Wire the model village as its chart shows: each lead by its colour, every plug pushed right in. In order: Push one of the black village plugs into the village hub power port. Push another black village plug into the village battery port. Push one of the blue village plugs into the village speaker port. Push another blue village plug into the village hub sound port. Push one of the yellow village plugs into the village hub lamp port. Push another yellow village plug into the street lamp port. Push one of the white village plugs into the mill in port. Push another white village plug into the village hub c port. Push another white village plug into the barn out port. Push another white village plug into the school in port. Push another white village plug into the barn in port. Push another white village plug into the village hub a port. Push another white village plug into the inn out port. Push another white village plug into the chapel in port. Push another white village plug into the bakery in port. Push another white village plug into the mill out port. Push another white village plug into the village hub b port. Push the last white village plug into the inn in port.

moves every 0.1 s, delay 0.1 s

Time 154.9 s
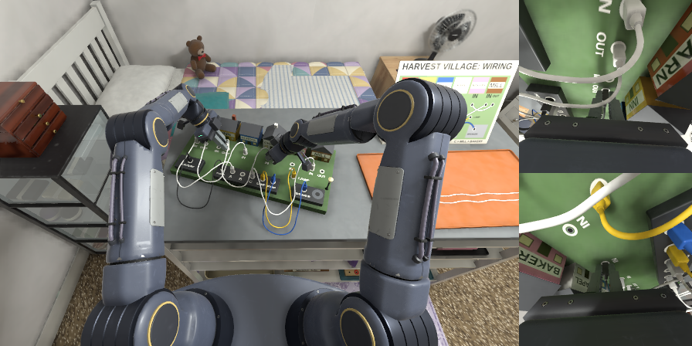C555 R507665386461585536433500426011e557560320 L468665399551585489521500598011e438586335 E500554

R500501501 L500500501
hold
hold
R500501501500500500510 L500500502500500500510
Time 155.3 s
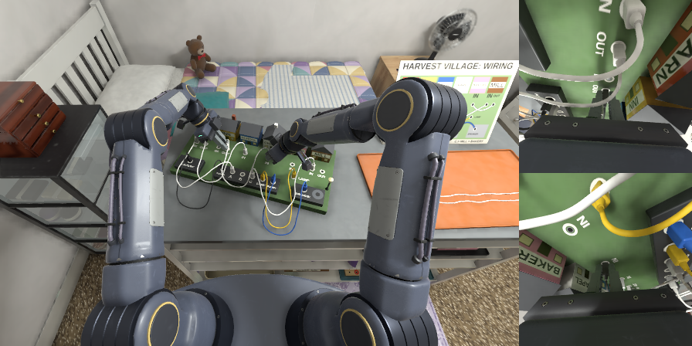C555 R507664386461585535433500426011e556560319 L468665398551585489521500598011e438584334 E500554

R500501501500500500507 L500500502500500500507
hold
hold
hold
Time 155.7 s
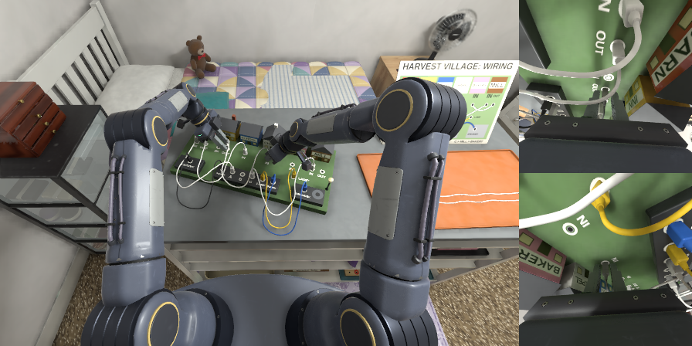C555 R507664386461585535433500426018e556560319 L468664398551586489521500598019e438584334 E500554

hold
R502498499 L498499501
R506490496 L495493502
R509480493e501479480 L491486503
R510472492499500499500e499475475 L489482503
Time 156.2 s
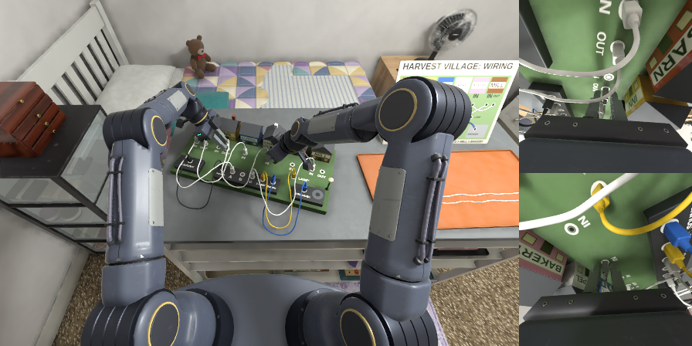C555 R508662385461585535433500426018e557558317 L467663398551586489521500598018e438584333 E500554

R509463492497500497500e495472470 L488476504500500501500
R509457493494500494500e490473469 L490471504500500504500
R511455493493499492500 L491465503501500506500
R515461492493497490500 L493463501502500508500
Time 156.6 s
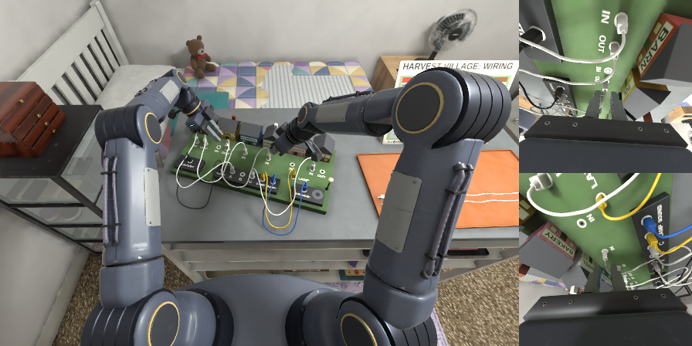C555 R512648381465588532433500426018e555548307 L462653399549587489521500598018e437580332 E500554

R520471490494494489500 L492464498502500509500e511470485
R522482490494489489500 L491469491501499510500
R524492489495486489500 L489478485501497512500
R526496489495486489500 L488486480501496513500
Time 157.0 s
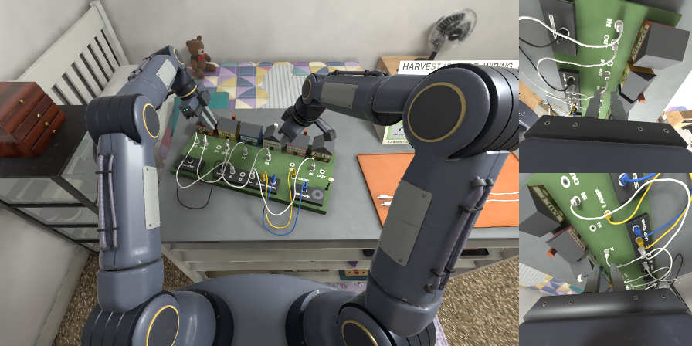C555 R519634377476595521440503420018e553543300 L459638398538592492520500598018e440570327 E500554

R526498488495486489500 L488492475501496513500
R527498488495486488500 L487495471501496514500
R528498487496486488500 L487496470501495514500
R528497487496486489500 L487497469501495514500
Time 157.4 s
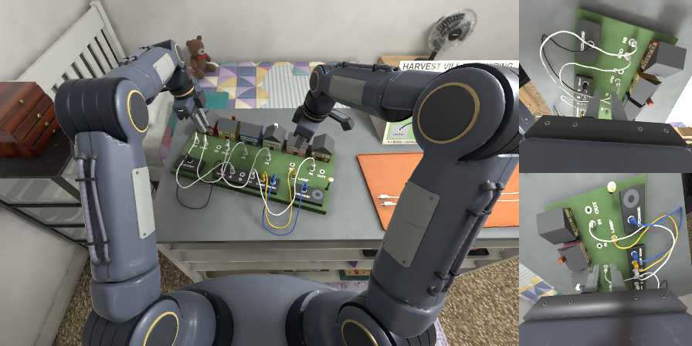C555 R530632371488599511458505409018e555542298 L454633387520598496514501599018e444555316 E500554

R528498488495485489500 L487497469501495514500
R528497489495485489500 L487496470501496513500
R528497489496486489500 L487496470501496513500
R529497488496486488500 L486496469501495514500e510480467
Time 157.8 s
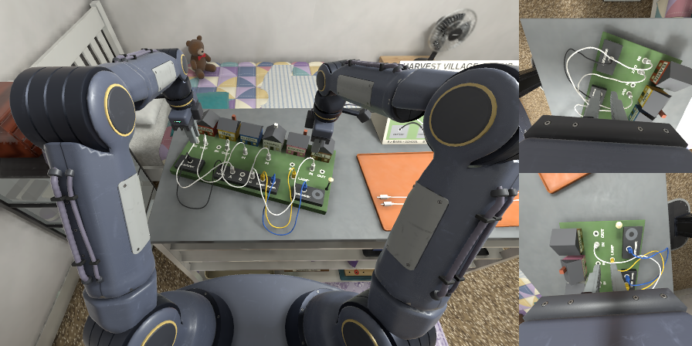C555 R541631366502600504478504402018e557541296 L448631375502600499507501600018e447545304 E500554

R525498489496487489500 L488496472501495513500
R520498492496490492500 L491497479500497510500
R512499496498494495500 L494499488500498506500
L497501496
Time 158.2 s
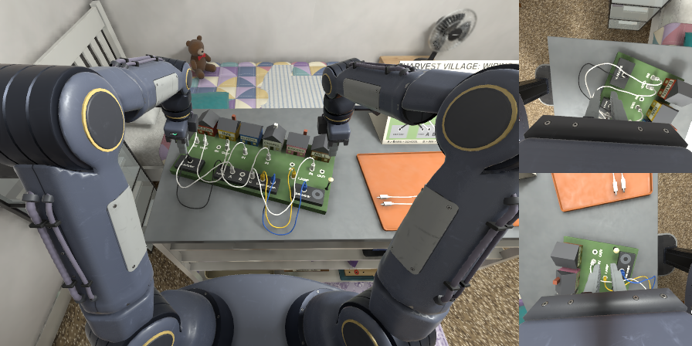C555 R552629361516599500497501400018e558540293 L443629363485599501501500600018e450539293 E500554

hold
R500502501499500500500
hold
hold
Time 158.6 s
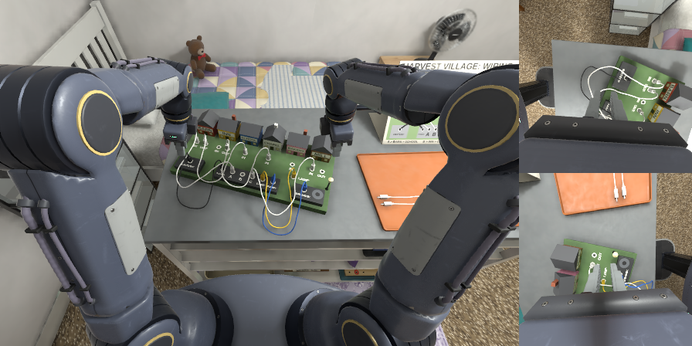C555 R553629361518598500499500400018e558539293 L443629362483598501500499600018e450538292 E500554

R499501502 B500499500
B499494500
B498487500
B496479500
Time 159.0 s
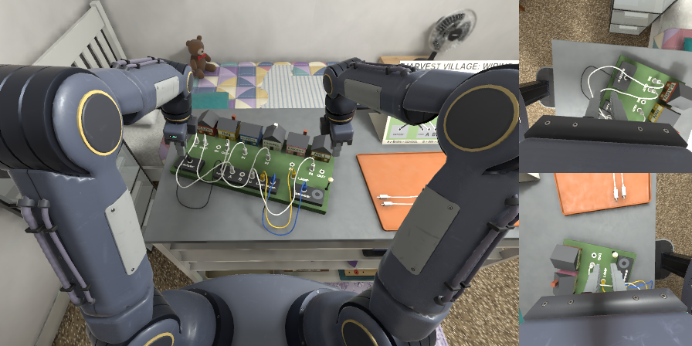C555 R553629361518598499499500400018e559540293 L443629362483599500500500600018e451538292 E500554

B495472500
B494465501
R501502501 L501501501 B493459501
B491452501
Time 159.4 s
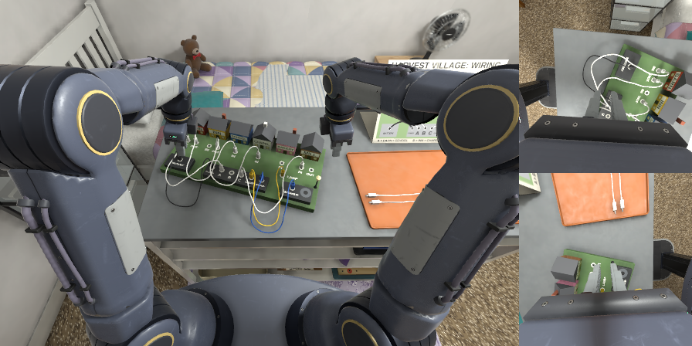C555 R553628361518598499499500400018e559540293 L443629362483599500500500600018e451538292 E500554

B490447500
B490442500
B489438501
B488433501
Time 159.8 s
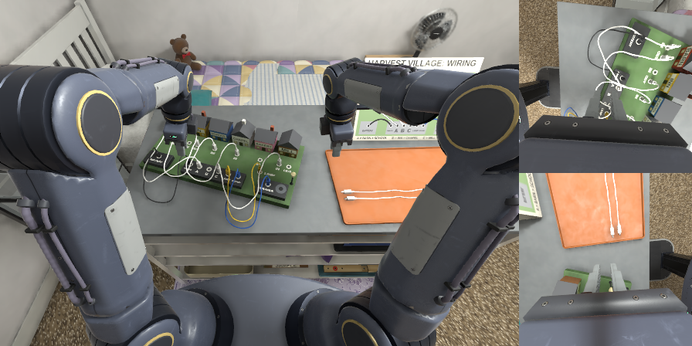C555 R553629361518598500499500400018e558540293 L443628362483598500500500600018e450538292 E500554

B487429501
B487427500
B487425501
B487424501
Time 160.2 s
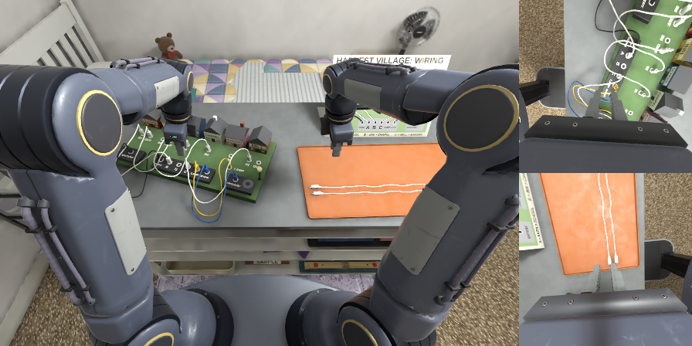C555 R553629361517598500499500400018e558540293 L443628362483598500500500600018e450538292 E500554

B486424501
B486426501
B487426501
B487427501
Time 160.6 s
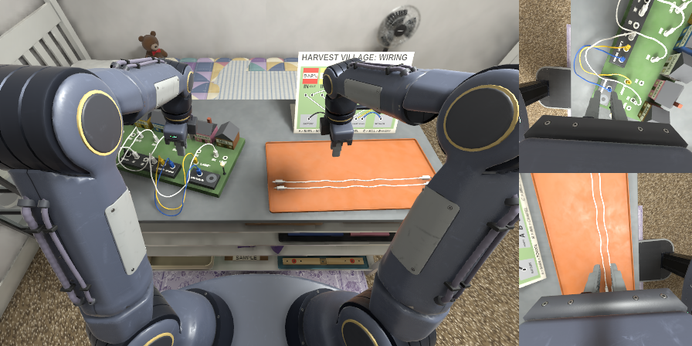C555 R553629361517598499499500400018e558540293 L443628362483598500500500600018e450538292 E500554

B488429500
B488432500
B489435501
B489442501
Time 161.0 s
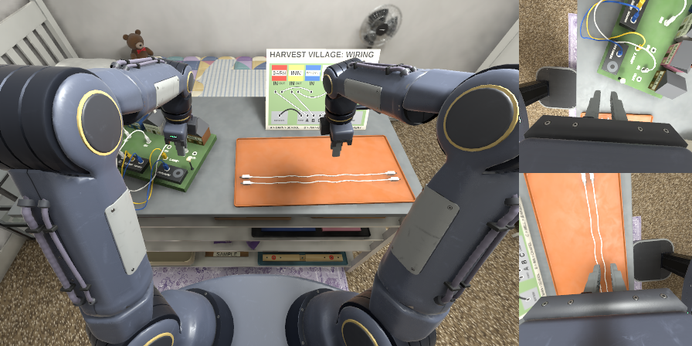C555 R553629361517598500499500400018e558540293 L443629362483598500500500600018e450538292 E500554

B490446501
B491452500
B493456500
B494463500
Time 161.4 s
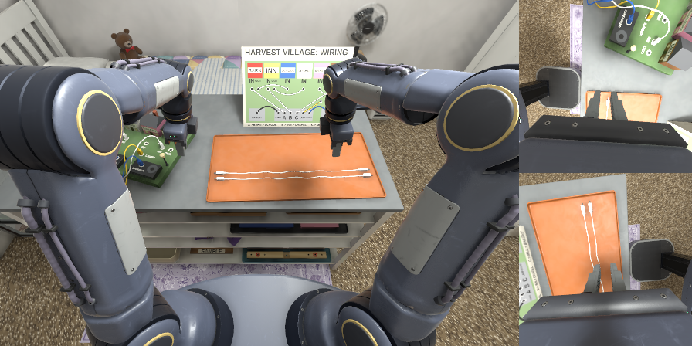C555 R553629361517598500499500400018e558540293 L443628362483598500500500600018e450538292 E500554

B495470501
B495477501
B497485500
B499493500
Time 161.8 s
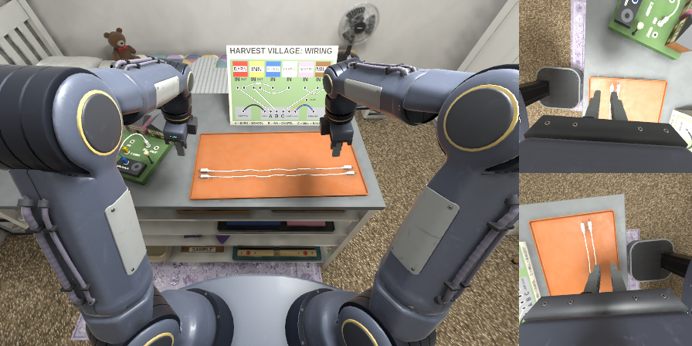C555 R553629361517598499499500400018e558540293 L443628362483598500500500600018e450538292 E500554

hold
hold
hold
hold
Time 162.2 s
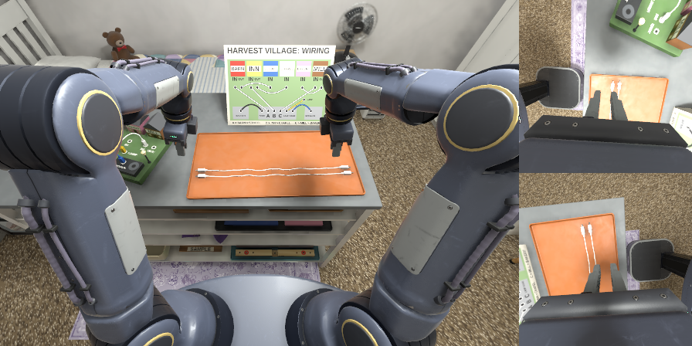C555 R553629361517598499499500400018e558540293 L443629362483598500500500600018e450538292 E500554

hold
hold
Le493498496
Le488498496
Le485498496
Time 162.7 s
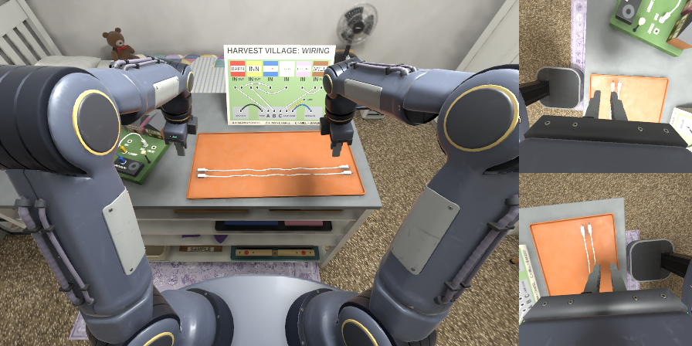C555 R553629361517598499499500400018e558540293 L443629361483598500500500600018e450538292 E500554

R503507503500500496500 L501506503500500504500
R507514506500500491500 L503514504500500509500
R511521508500499486500 L507521506500500514500
R515524510500499482500 L507524507500499518500
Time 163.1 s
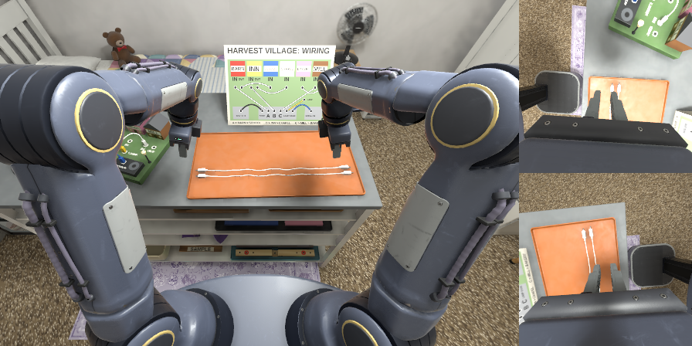C555 R555632362525597499499500400018e556540295 L443632362475597500500500600018e449539294 E500554

R515526510500499481500 L508526508500499520500
R515526511500499480500 L508527509499499520500
R515525511501499480500 L509526508499500520500
R515525511501499480500 L508526508500500520500
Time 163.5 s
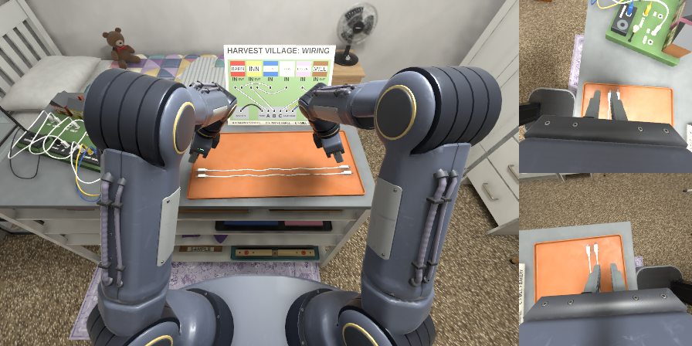C555 R561642365551586500500500400018e546545304 L447642365449586499499500600018e466546302 E500554

R514524511501499480500 L508525507500500519500
R514524511500499480500 L509525507500499519500
R514525511500499480500 L509525508500499520500
R514525510500499481500 L509524508499499520500
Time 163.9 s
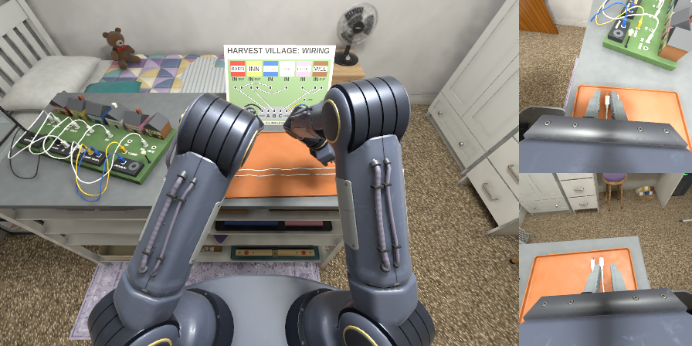C555 R567651369572569501501500400018e533556314 L450652367428569499498500600018e484560309 E500554

R510526509501499484500 L508526507499500516500
R506524506500500489500 L505524504500500510500
R503514503500500495500 L501515502500500504500
R501505501
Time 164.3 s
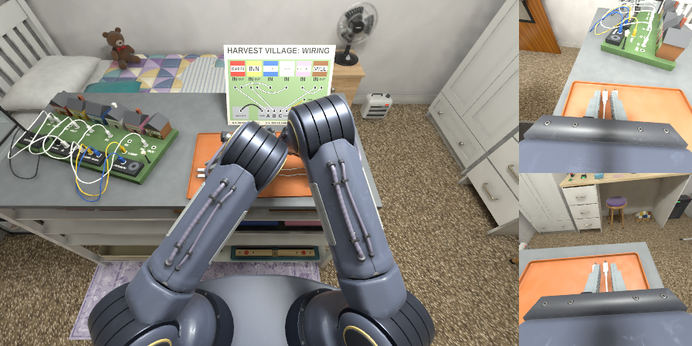C555 R571661372585553501502500400018e523569322 L453661369415553498498500600018e496577314 E500554

hold
hold
R504506502500500499500 L496506501500500501500
R508510502 L492510501500500502500
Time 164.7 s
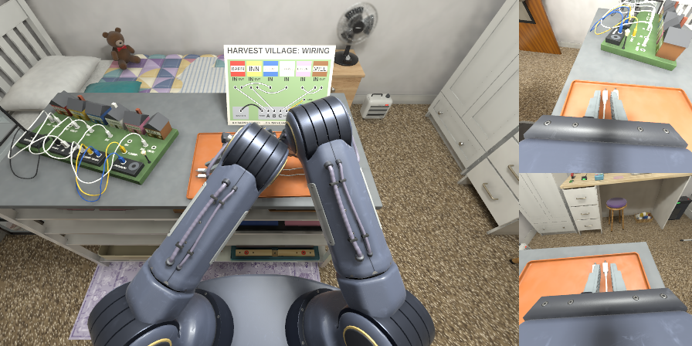C555 R571661372585553502502500400018e522571322 L453661369415553498498500600018e496578314 E500554

R511513502500500499500 L490513501499500502500
R511512502 L490512501
R511513501 L490512501
R510513502 L491512501
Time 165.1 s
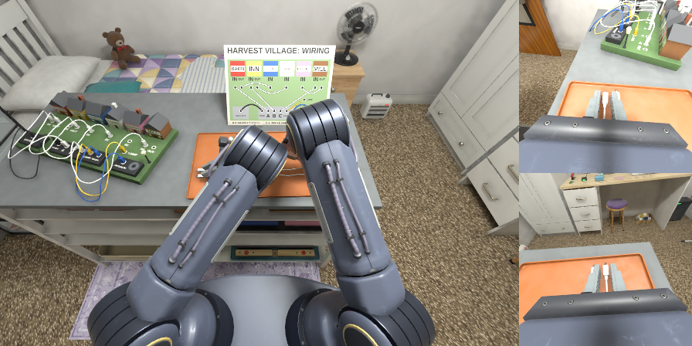C555 R575665372585552502502500400018e523574325 L449665369414552498498501600018e496581316 E500554

R506511502 L495512501
R502510501 L498511501
R499511501 L500511501
R499511501 L500511501
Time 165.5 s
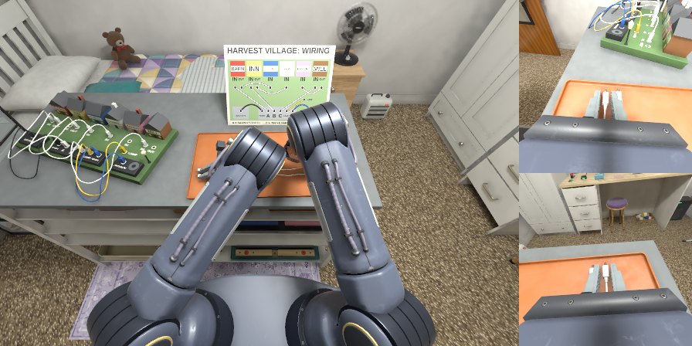C555 R578669372585552502502500400018e524577326 L447669369414551498498500600018e496584317 E500554

R500508501 L500508501
R500504501 L500504501
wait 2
R499502501500500500482 L500502501500500500482
hold
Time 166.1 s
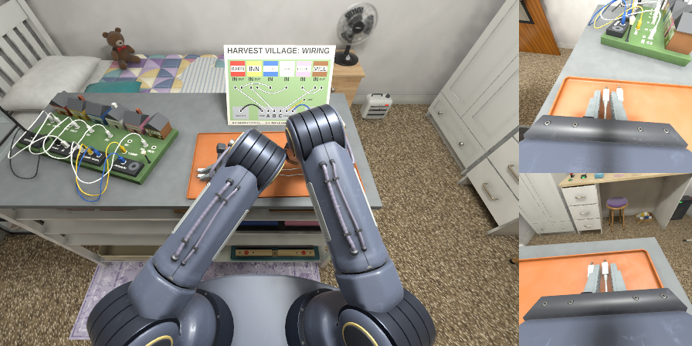C555 R578671372585552502502500400018e523579327 L447671369414552498498500600018e496585318 E500554

hold
hold
hold
hold
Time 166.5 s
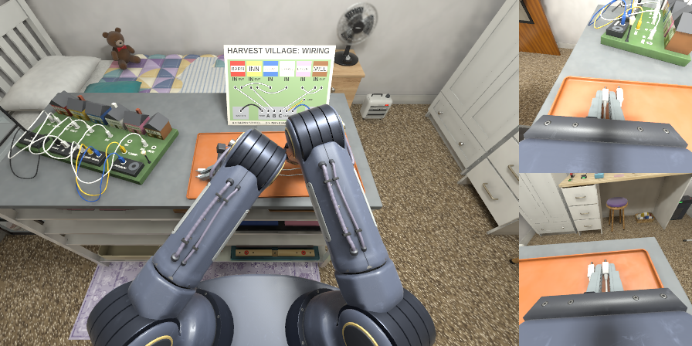C555 R577671372585552502502500400011e523579327 L447671369414551498498500600011e496585318 E500554

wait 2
R499493502 L501492501
R497483501 L501482500500500499500
R493475495500500505500 L500474496500500495500
R489474489499500510500 L498475491500500490500
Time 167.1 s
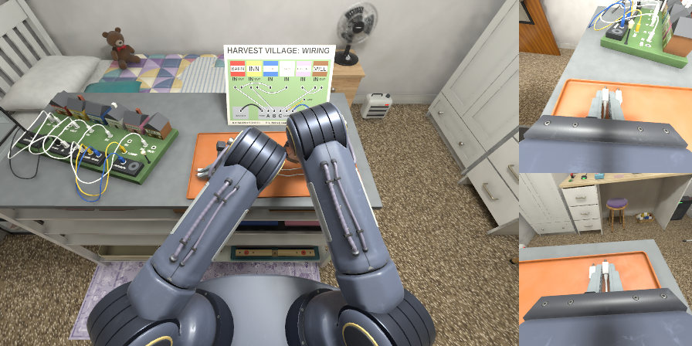C555 R577668372585552502502500400011e523576326 L447668369415552498498500600011e495582317 E500554

R486474485499500515500 L497475487500500485500
R483477482499501518500 L496477485500501482500
R482478480500501519500 L494478484500501480500
R481478480500501519500 L494478483500500480500
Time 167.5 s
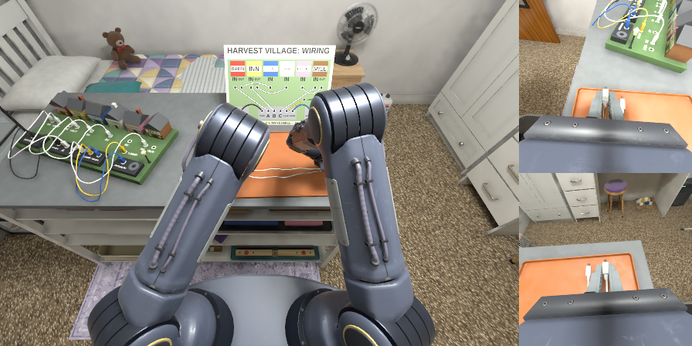C555 R571657366574567502502500400011e531559317 L446657364426567499499500600011e486564311 E500554

R481477480499501520500 L495477483500500480500
R481478480498501520500 L496477483500500481500
R482477480499501519500 L496477483500500481500
R481476480499501519500 L495476483500500481500
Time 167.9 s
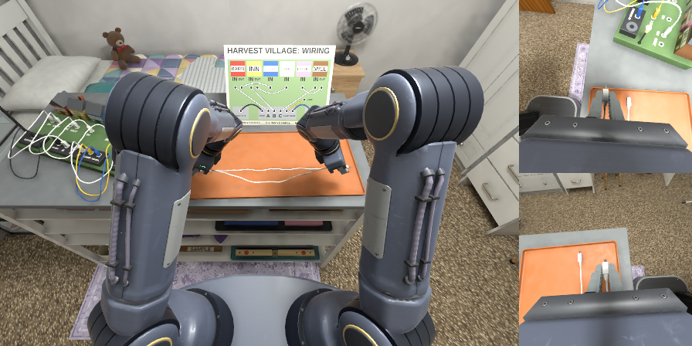C555 R564647358553585501501500400011e545545303 L444647357447585500499500600011e468546301 E500554

R480476480499501520500 L496476483500501480500
R481477480499501519500 L496477484500501481500
R485481484499501516500 L496481487500500485500
R489487489499500511500 L498487491499500489500
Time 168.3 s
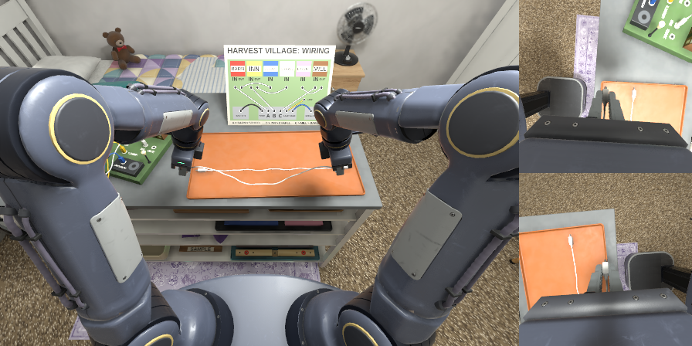C555 R556637349528596500500500400011e558538289 L443637349473596501500500600011e447536288 E500554

R494494496500500506500 L499493496499500494500
hold
hold
L500502502500500500500
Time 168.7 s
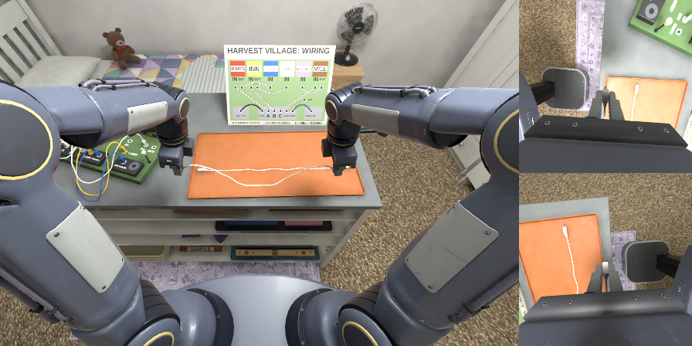C555 R553633346518598500500500400011e562536284 L442633346483599500500500600011e440535283 E500554

R500501501
hold
hold
hold
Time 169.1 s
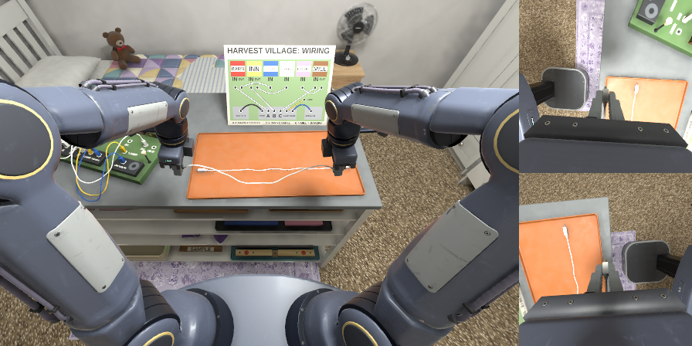C555 R553633346518598500500500400011e562536284 L442633347483599500500500600011e440535283 E500554

B500502500
B500509500
B500519500
B500529500
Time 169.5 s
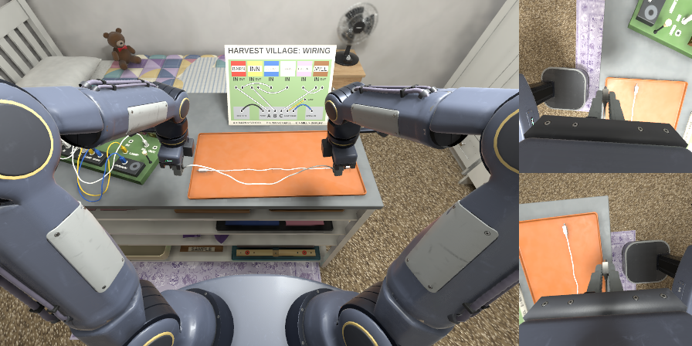C555 R552633346518598500500500400011e562536284 L442633347483598500500500600011e441535283 E500554

B500538499
B500547499
B500555499
B500561499
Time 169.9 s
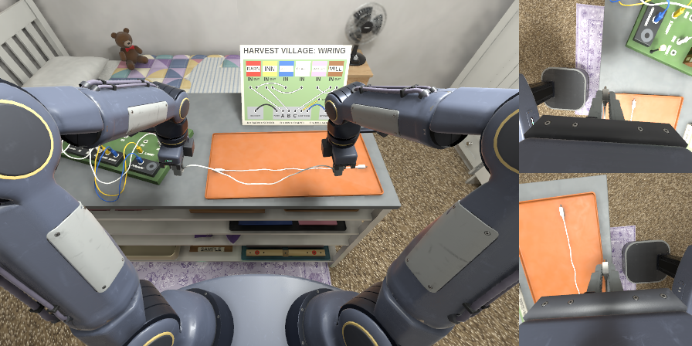C555 R552633346518598500500500400011e565536284 L442633347483598500500500600011e443535283 E500554

B500566499
B500571499
B500572500
B500572500
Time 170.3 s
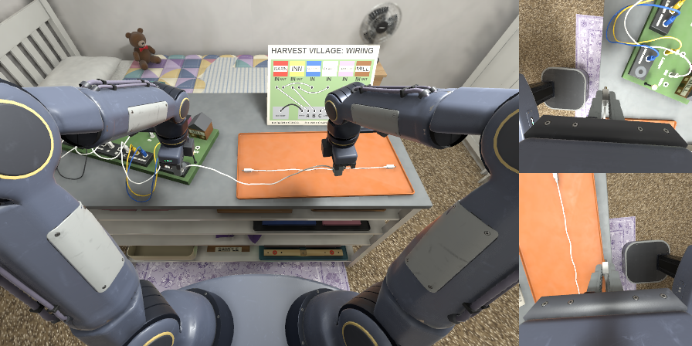C555 R553633346518598500500500400011e566536284 L442633347483599500500500600011e444535283 E500554

B500571499
B501569499
B501566499
B500561499
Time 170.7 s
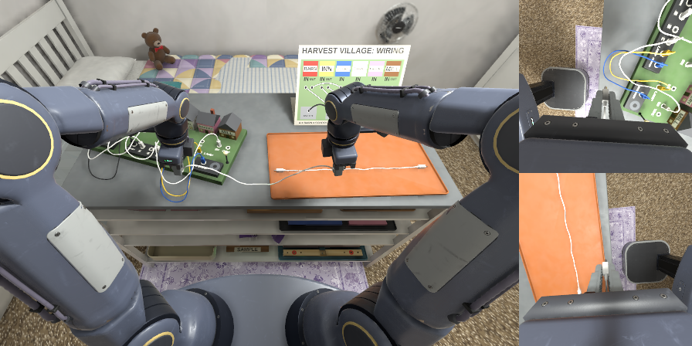C555 R553633346518598500500500400011e566536284 L442633347483599500500500600011e444535283 E500554

B500554499
B500546500
B500537500
R501502501499500501500 B500528500
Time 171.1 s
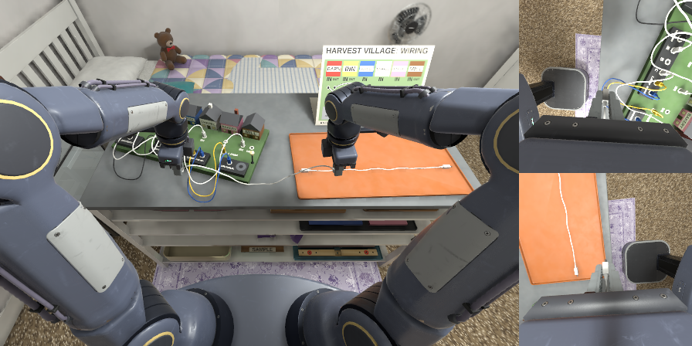C555 R553633346518598500500500400011e565536284 L442633347483599500500500600011e443535283 E500554

B500518500
hold
hold
hold
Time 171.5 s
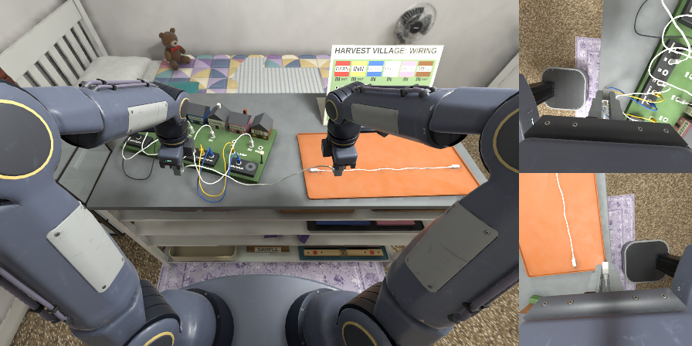C555 R553633346517598499500499400011e563536284 L442633347483599500500500600011e441535283 E500554

hold
hold
hold
hold
R488505499500501504500 L500503503499503496500
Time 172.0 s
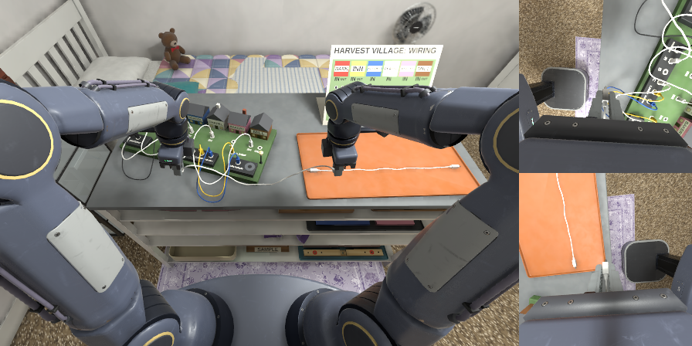C555 R553633346517599500500500400011e562536284 L442633347483599500500500600011e440535283 E500554

R475509497500502508500 L500505505498506491500
R464512496501502511500 L499507508497509488500
R458514495501502513500 L499508508497511486500
R456514494501503514500 L499508508497511485500
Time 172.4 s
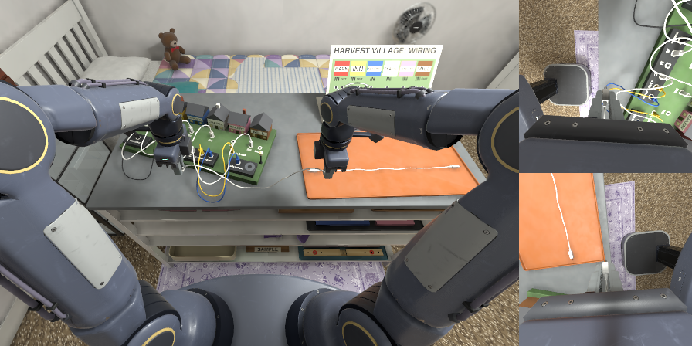C555 R544635345508600500498500400011e562536284 L442634348493600498508502600011e438536285 E500554

R456514494500503514500 L499507508497510485500
R456514494501503515500 L499507508496511485500
R456513495501502514500 L500506507496511485500
R456513495501503514500 L501506507496511485500
